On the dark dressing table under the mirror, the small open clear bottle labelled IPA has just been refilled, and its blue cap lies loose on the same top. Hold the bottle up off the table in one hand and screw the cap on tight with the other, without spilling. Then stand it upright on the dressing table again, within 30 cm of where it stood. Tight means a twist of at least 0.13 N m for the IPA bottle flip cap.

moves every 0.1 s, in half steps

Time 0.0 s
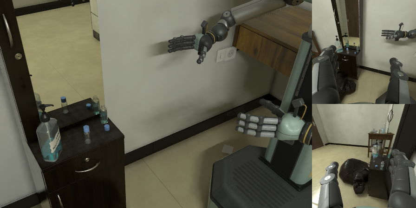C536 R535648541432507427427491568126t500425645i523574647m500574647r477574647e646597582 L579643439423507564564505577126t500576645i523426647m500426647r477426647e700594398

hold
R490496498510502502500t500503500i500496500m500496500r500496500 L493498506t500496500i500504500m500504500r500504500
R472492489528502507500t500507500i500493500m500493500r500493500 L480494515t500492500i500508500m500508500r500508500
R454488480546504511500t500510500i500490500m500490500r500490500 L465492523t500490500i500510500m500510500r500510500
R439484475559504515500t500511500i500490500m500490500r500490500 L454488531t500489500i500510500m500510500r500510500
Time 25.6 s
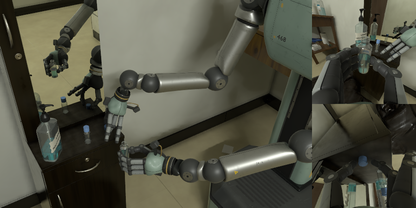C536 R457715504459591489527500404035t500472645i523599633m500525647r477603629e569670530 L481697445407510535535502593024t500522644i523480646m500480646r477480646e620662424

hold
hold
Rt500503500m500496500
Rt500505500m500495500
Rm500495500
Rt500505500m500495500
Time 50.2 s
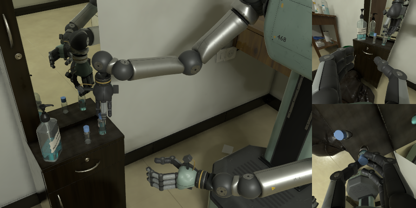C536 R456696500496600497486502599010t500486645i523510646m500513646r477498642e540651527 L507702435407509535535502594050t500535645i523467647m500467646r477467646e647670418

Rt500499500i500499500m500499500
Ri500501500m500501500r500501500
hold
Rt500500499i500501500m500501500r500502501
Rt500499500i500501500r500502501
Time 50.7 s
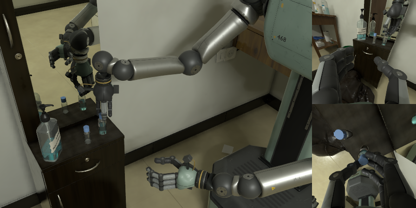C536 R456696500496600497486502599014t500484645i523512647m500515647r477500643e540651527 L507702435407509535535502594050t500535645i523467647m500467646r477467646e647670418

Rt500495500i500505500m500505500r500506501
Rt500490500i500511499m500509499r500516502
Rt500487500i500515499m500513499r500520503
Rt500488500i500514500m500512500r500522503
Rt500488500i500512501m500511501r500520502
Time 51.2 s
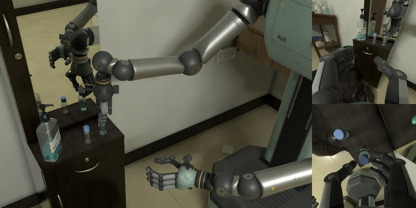C536 R456696500496600497486502599040t500471645i523527646m500528646r477521646e540651527 L507702435407509535535502594050t500535645i523467647m500467646r477467646e647670418

Rt500491500i500509501m500509501r500515501
Rm500505500r500510500
Rt500498500m500502500
Ri500501500
hold
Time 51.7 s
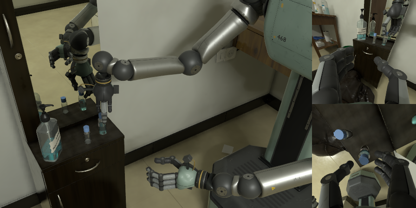C536 R456696500496600497486502599052t500465645i523534647m500534647r477534646e540651527 L507702435407509535535502594050t500535645i523467647m500467646r477467646e647670418

hold
R499496502
hold
R499498502
hold
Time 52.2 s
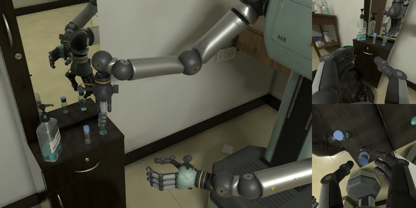C536 R455696500496600497486502599052t500465645i523534647m500534647r477534646e540651527 L507702435407509535535502594050t500535645i523467647m500467646r477467646e647670418

R500498500
hold
R499498502
hold
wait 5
R503476499
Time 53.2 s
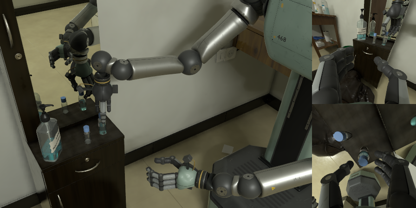C536 R455696500496600497486502599052t500465645i523534647m500534647r477534646e539650527 L507702435407509535535502594050t500535645i523467647m500467646r477467646e647670418

R504454500
R508434502500500504500
R518424500498500508500
R541432497495500520500
R561450493491500529500
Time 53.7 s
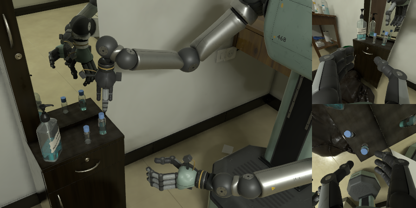C536 R459680500488599496486502599052t500465645i523534647m500534647r477534646e539652535 L507702435407509535535502593050t500535645i523467647m500467646r477467646e647670418

R571460492489500532500
R566464492490502531500
R556472494492502525500
R545478495494500522500
R526486497497500512500
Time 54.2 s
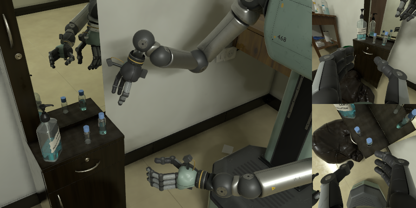C536 R474672498462592489485506599052t500465645i523534647m500534647r477534646e551662551 L507702435407509535535502593050t500535645i523467647m500467646r477467646e647670418

hold
hold
hold
hold
hold
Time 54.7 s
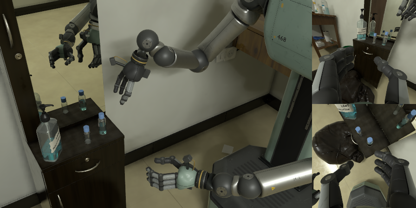C536 R475671498461591488485506599052t500465645i523534647m500534647r477534646e551662552 L507702435407509535535502594050t500535645i523467647m500467646r477467646e647670418

hold
hold
hold
hold
hold
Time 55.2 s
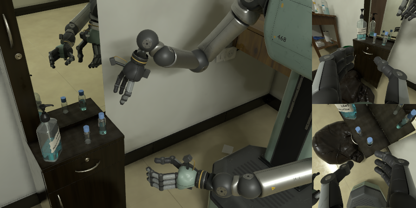C536 R475671498461591488485506599052t500465645i523534647m500534647r477534646e551662552 L507702435407509535535502594050t500535645i523467647m500467646r477467646e647670418

done
